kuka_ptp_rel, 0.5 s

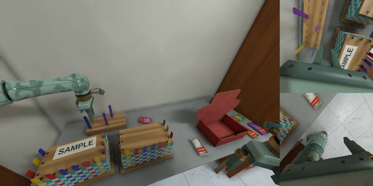R joints 114 68 -108 131 -117 103 -150, 356 -281 1037, 0 0 -100, 0 -100 0, 110. L joints 116 73 -117 107 123 -97 5, 426 406 1007, -1 0 -100, -84 -55 1, 22. Torso joints 353. Base. Camera 145 27 1409, 80 25 -55, 30 -95 0

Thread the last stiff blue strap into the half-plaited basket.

L: PTP_REL {A1 -1.97, A2 1.77, A3 -1.39, A4 -12.23, A5 -0.89, A6 3.04, A7 -14.75}
